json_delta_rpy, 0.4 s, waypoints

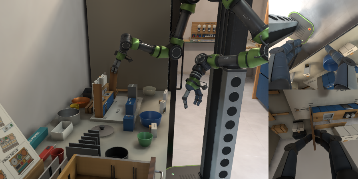R 583 -206 241, 42 -1 -91, 21 97 9, 0, tips 0 -8 145, 12 8 146, -12 8 146. L 173 221 150, 0 0 -100, 87 49 0, 65, tips 0 42 145, 12 -40 146, -12 -41 147. Base. Camera 597 1382 640, -9 -94 -32, -100 10 0

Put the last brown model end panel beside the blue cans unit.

{"right": {"position": {"x": 0.4, "y": 4.0, "z": -6.0}, "rotation": {"roll": 0.0, "pitch": -0.3, "yaw": 0.1}, "thumb": {"thumb_x": 0.0, "thumb_y": 16.0, "thumb_z": -8.0}, "index": {"index_x": 0.0, "index_y": -14.3, "index_z": -6.4}, "middle": {"middle_x": 0.0, "middle_y": -15.0, "middle_z": -7.0}}, "left": {"position": {"x": -0.1, "y": 0.7, "z": -0.6}, "rotation": {"roll": -0.3, "pitch": 0.0, "yaw": -0.6}, "thumb": {"thumb_x": 0.0, "thumb_y": 0.3, "thumb_z": 0.0}, "index": {"index_x": 0.0, "index_y": -0.1, "index_z": 0.0}, "middle": {"middle_x": 0.0, "middle_y": 0.3, "middle_z": -0.5}}, "base": {"forward": 0.2, "left": 0.1, "turn_left": 0.0}}
